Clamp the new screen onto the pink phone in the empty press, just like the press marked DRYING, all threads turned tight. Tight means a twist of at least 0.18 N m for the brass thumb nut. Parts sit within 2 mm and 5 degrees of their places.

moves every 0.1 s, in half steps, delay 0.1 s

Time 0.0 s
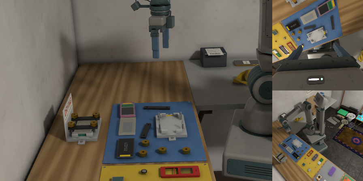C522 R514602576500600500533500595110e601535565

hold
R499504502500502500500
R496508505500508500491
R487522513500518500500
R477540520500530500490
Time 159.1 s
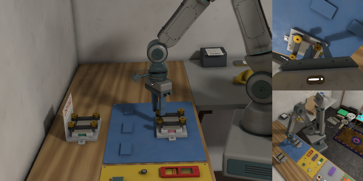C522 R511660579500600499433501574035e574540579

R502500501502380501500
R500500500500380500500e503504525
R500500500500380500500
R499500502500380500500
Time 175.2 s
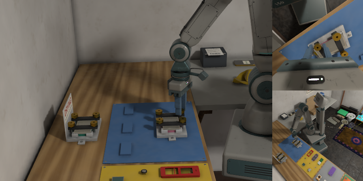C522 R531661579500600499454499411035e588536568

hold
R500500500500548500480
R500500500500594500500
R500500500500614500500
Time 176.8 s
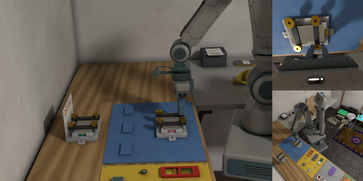C522 R531661579500600500521500598025e588536568

R498500499497616500500
R498500499498618499500
R500500500498618499500
R500500500500618500500
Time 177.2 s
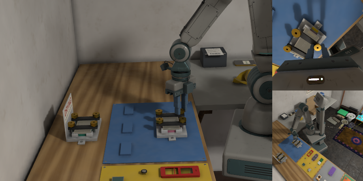C522 R531661579500600499587500550025e588536568

R498500499500612500500
R498500499500574500500
hold
hold
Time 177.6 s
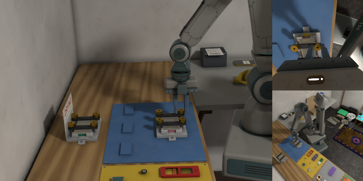C522 R531661579500600500600500499025e588536568

hold
R500500500499526502500
R500500500499552502500
R500500500500564500500
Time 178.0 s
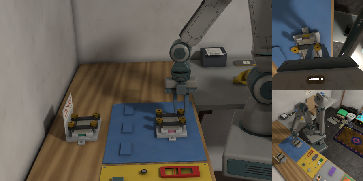C522 R531661579500600499598500482025e588536568

R500500500500564500500
R500500500500564500500
R500500500500558500500
R500500500500538500500
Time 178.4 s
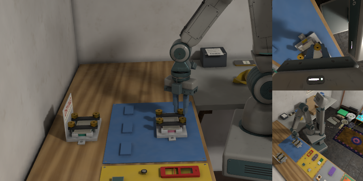C522 R531661579499600499584500445025e588536568

hold
hold
hold
R502500501500502500510
R502500501500502500509
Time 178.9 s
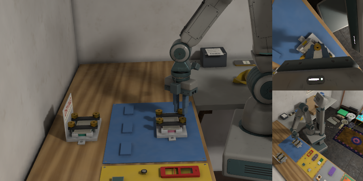C522 R531661579499600499577500436025e588536568

hold
hold
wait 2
R500492500
R500482500500500500540
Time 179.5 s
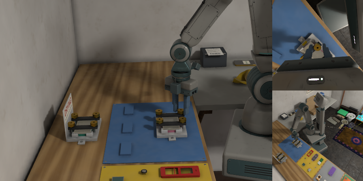C522 R531661579499600499576500436034e588536568

R500462500500500500540
R500442500500500500540
R500424500500500500536
R502418501
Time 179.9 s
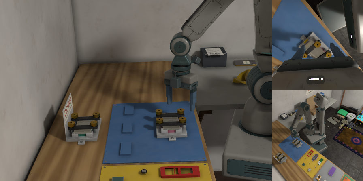C522 R531651579499600499577500436105e599535567

R500422503
R499432502
R500452500
R500472500e515502507
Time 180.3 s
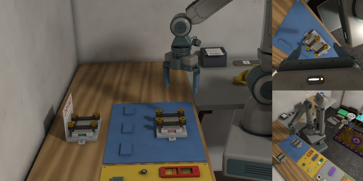C522 R531635579499600499577500436110e609535566

hold
hold
R500500500
hold
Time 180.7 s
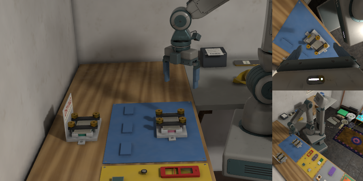C522 R531633579499600499577500436110e609535567

hold
hold
hold
hold
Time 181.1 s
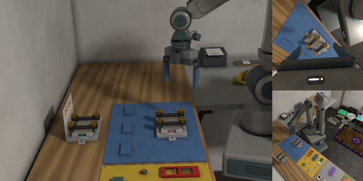C522 R531633579499600499577500436110e609535567

hold
hold
hold
hold
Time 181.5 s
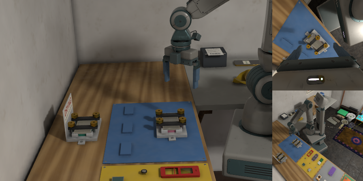C522 R531633579499600499577500436110e609535567

done
